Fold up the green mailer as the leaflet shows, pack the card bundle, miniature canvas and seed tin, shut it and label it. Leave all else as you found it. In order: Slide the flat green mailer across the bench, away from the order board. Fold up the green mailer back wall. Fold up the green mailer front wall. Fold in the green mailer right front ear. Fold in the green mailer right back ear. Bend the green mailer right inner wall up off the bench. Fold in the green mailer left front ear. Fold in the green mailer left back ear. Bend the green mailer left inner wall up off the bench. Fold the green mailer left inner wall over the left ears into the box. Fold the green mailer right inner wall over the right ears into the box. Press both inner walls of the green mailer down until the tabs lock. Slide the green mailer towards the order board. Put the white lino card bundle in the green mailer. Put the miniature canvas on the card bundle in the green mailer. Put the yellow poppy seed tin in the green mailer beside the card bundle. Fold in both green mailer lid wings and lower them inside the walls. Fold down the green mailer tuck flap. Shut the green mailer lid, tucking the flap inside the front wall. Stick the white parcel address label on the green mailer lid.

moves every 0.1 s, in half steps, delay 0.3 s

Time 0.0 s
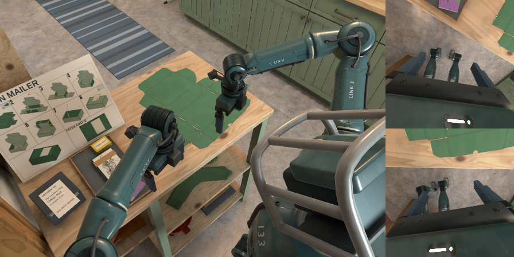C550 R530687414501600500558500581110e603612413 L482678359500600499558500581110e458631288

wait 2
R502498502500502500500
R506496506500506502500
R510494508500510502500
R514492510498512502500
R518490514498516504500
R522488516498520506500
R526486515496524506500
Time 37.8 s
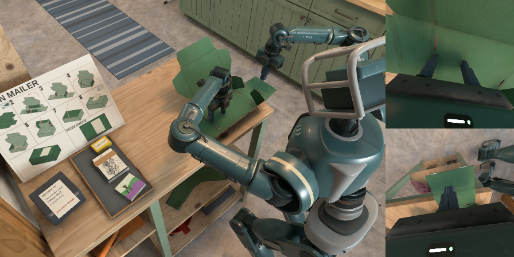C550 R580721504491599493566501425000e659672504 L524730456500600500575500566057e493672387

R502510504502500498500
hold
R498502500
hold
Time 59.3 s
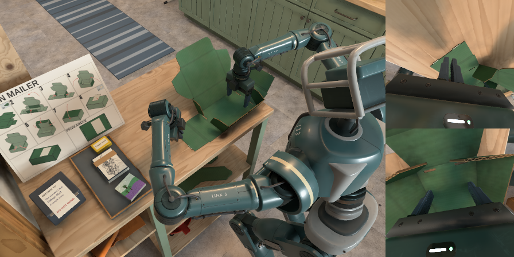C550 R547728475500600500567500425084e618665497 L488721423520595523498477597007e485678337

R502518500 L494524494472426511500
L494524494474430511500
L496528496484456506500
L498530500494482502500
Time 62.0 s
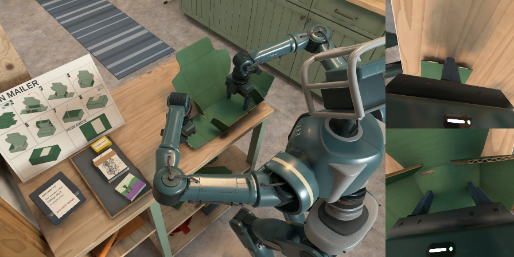C550 R547730475500600500567500425083e618666497 L489728423501600502433499575000e485674347

L508488510512500486500
L512476514521500476500
L516470516523502473500
L520472518521502476500
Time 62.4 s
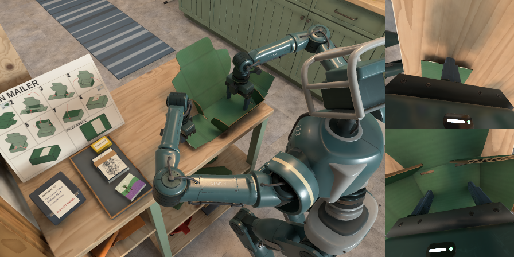C550 R547730475500600500567500425084e618666497 L489727423502600503433500575000e485674347

L522474522520502480500
L522476522516502482500
L523480524512502486500
L523484524508500490500
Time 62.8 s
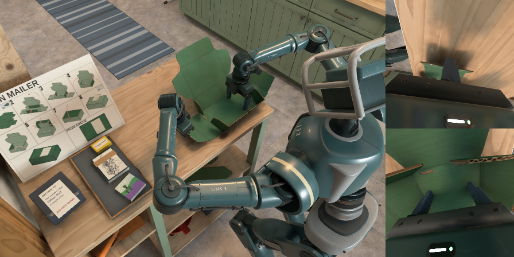C550 R547730475500600500567500425084e618666497 L492721425519597517433500574000e485676342

L525498523506500494500
L529508525e498496516
L535504529e499490526
L539488533e499486532
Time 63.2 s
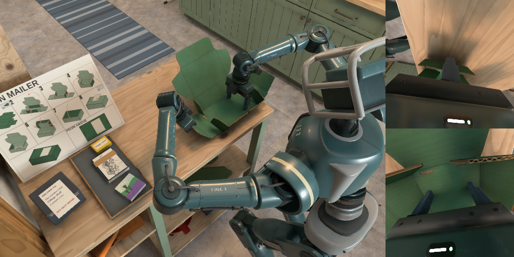C550 R547730475500600500567500425084e618666497 L496717430527593524433500574000e485676342

L541476537e501482536
L539470537
L539474535
L537478533
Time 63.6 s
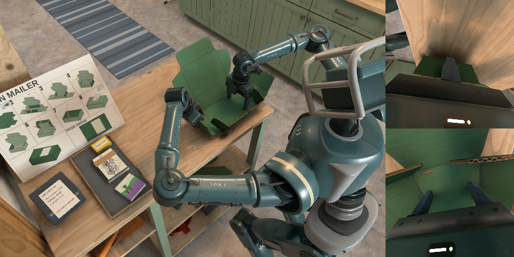C550 R547730475500600500567500425084e618666497 L503717436527593525433500574000e485675347

L533484531
L531488529
L529494527
L518496520500502500500
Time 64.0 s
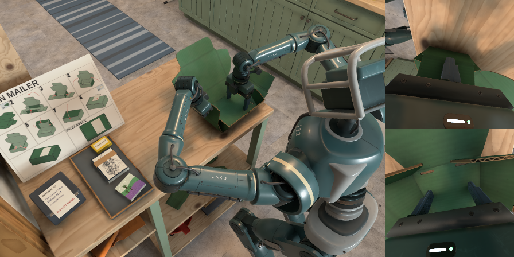C550 R547730475500600500567500425084e618666497 L511711443527593525433500575000e485671354

L482490486502508504500
L445482455506518506500
L435484445518536508500e494514430
L447492457528554507500
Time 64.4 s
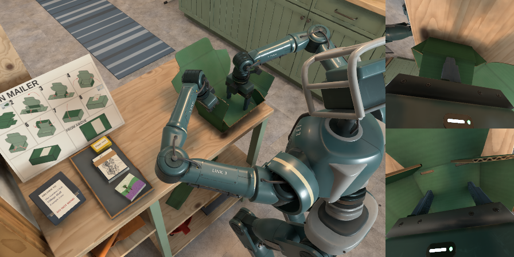C550 R547730475500600500567500425084e618666497 L516709447527593525434499575000e486669360

L461496469534564509500
L465500477536564509510
L466502481536564511507
L464506485536564513509
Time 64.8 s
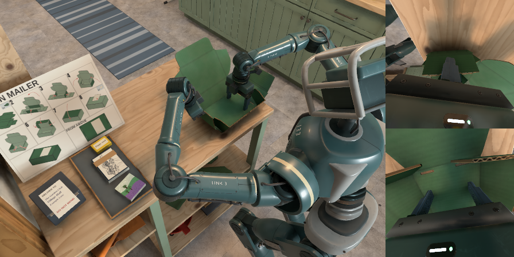C550 R547730475500600500567500425084e618666497 L504706437530590530459484590000e485672348

L460508489538562515500
R500512500 L458512493538562515508
R500482500 L456514497540560517500e500520492
R500448500 L458520499540558519516e500518494
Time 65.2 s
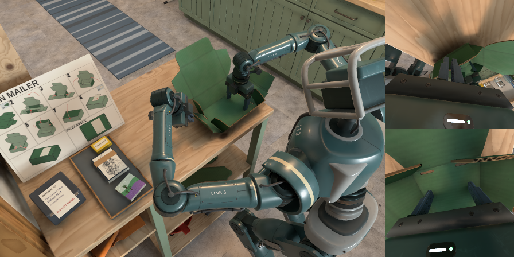C550 R547730475500600500567500425084e618666497 L497707433539584538504458590008e485679341

R500418502 L468532501538550517500e500518496
R506412504500500500510 L480546504532540511500
R522424520500500500500e528464495 L490536506518524506500
R537436533500500500522 L494518504508510504500
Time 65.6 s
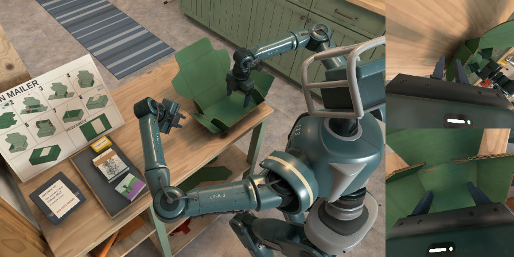C550 R547723475500600500567500425084e619664497 L488710432547577543544438565029e485684338

R551454545 L500502502
R553470547
R537484533
R516494514
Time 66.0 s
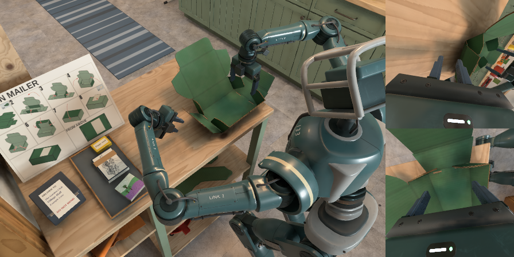C550 R553708479500600500567500425105e624657496 L486716433550574545555433549031e485687338

hold
hold
hold
R494516510
